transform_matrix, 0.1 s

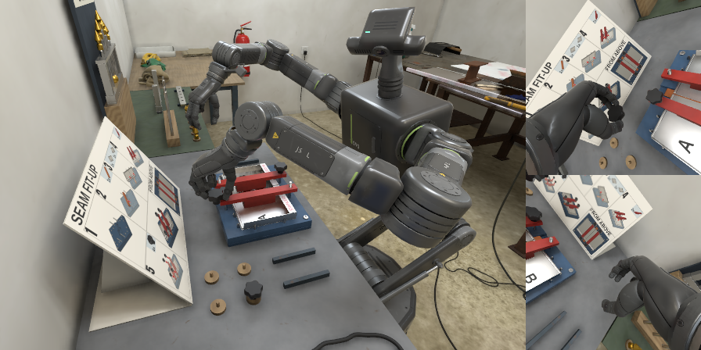R 564 -244 974, 0 0 -100, 93 36 0, 47, tips 15 16 124, 24 77 125, 6 77 125, -10 40 66, -22 39 59. L 602 117 951, 0 1 -100, -85 53 0, 30, tips 15 -25 124, 24 -69 125, 6 -70 125, -10 -41 57, -21 -41 51. Base. Camera 677 658 1353, -28 -79 -55, -95 32 2
right matrix: -0.362 0.932 0.000 0.564 0.932 0.362 -0.001 -0.244 -0.001 -0.001 -1.000 0.974; gripper: 0.047; thumb: 0.015 0.016 0.124; index: 0.024 0.077 0.125; middle: 0.006 0.077 0.125; ring: -0.010 0.040 0.066; little: -0.022 0.039 0.059
left matrix: -0.526 -0.851 0.001 0.602 -0.851 0.526 0.008 0.117 -0.007 0.004 -1.000 0.951; gripper: 0.030; thumb: 0.015 -0.025 0.124; index: 0.024 -0.069 0.125; middle: 0.006 -0.070 0.125; ring: -0.010 -0.041 0.057; little: -0.021 -0.041 0.051
base: 0.000 0.000 0.000

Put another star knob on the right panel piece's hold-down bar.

right matrix: -0.362 0.932 -0.001 0.564 0.932 0.362 -0.001 -0.243 -0.001 -0.001 -1.000 0.973; gripper: 0.046; middle: 0.006 0.078 0.125; little: -0.021 0.040 0.059
left matrix: -0.418 -0.908 -0.001 0.589 -0.908 0.418 0.009 0.060 -0.007 0.005 -1.000 0.951; gripper: 0.015; thumb: 0.017 -0.043 0.119; index: 0.023 -0.060 0.123; middle: 0.006 -0.061 0.122; ring: -0.010 -0.043 0.056
